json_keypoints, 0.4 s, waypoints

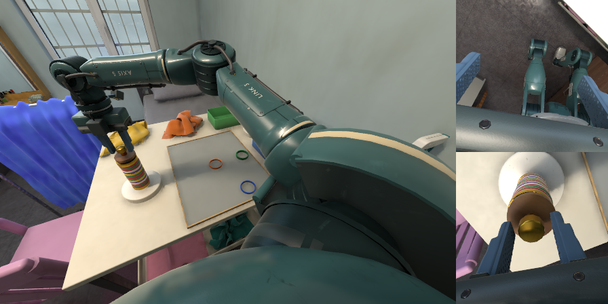R 566 -127 195, 0 0 -100, -65 -76 0, 42. L 351 225 343, 0 0 -100, 0 -100 0, 110. Base. Head -50 41. Camera 84 -64 490, 49 -58 -65, -76 -65 0
{"right": {"points": [566.3, -127.2, 315.4, 586.3, -104.0, 195.3, 546.2, -150.7, 195.4]}, "left": {"points": [350.6, 224.9, 463.4, 350.7, 159.9, 343.4, 350.7, 289.9, 343.4]}, "base": [0.0, 0.0, 0.000], "head": [-0.868, 0.711]}

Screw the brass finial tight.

{"right": {"points": [566.6, -127.5, 315.3, 560.8, -97.4, 195.3, 572.5, -157.8, 195.3]}, "base": [0.0, 0.2, 0.000], "head": [-0.866, 0.711]}
